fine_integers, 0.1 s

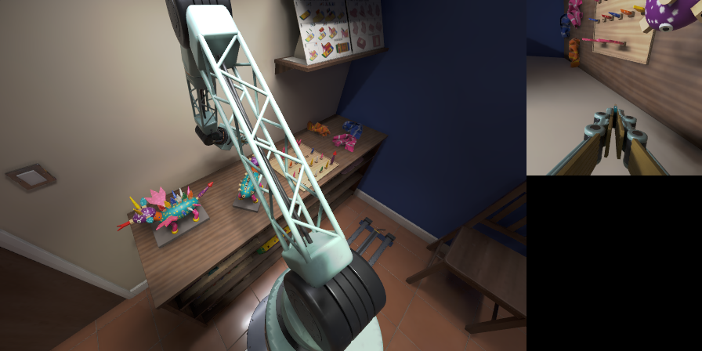R 869 -346 202, 29 -76 -59, -2 61 -79, 5. Camera 44 159 832, 56 -45 -70, -63 -78 0
86885,-34632,20178,-2077,25822,-12721,454

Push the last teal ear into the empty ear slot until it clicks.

84655,-31447,20308,-217,25831,-14459,0
